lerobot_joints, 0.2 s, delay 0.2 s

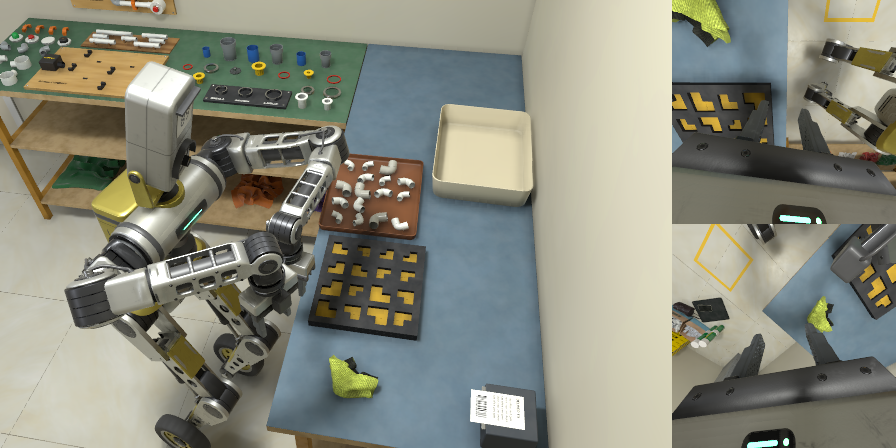R joints 141 31 -122 91 -48 90 -117, 431 -164 292, 0 0 -100, 28 96 0, 58. L joints 105 18 -92 105 -76 89 0, 365 10 157, 0 0 -100, -100 -5 0, 43. Torso joints 357. Base. Camera 855 -704 1292, -31 61 -73, 90 44 -2
{"right_j1.pos": 141.2, "right_j2.pos": 31.4, "right_j3.pos": -122.4, "right_j4.pos": 90.9, "right_j5.pos": -48.2, "right_j6.pos": 89.9, "right_j7.pos": -117.1, "right_grip.pos": 52, "left_j1.pos": 104.9, "left_j2.pos": 18.4, "left_j3.pos": -91.6, "left_j4.pos": 105.3, "left_j5.pos": -75.6, "left_j6.pos": 89.0, "left_j7.pos": -0.3, "left_grip.pos": 39, "t1.pos": 357.3, "forward.pos": 0.0, "left.pos": 0.0, "turn_left.pos": 0.0}

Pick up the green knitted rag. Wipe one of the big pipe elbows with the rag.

{"right_j1.pos": 129.0, "right_j2.pos": 20.6, "right_j3.pos": -126.6, "right_j4.pos": 80.3, "right_j5.pos": -50.5, "right_j6.pos": 79.2, "right_j7.pos": -92.3, "right_grip.pos": 52, "left_j1.pos": 101.8, "left_j2.pos": 39.2, "left_j3.pos": -92.0, "left_j4.pos": 114.4, "left_j5.pos": -79.4, "left_j6.pos": 91.1, "left_j7.pos": -30.9, "left_grip.pos": 39, "t1.pos": 357.0, "forward.pos": 0.0, "left.pos": 0.0, "turn_left.pos": 0.0}
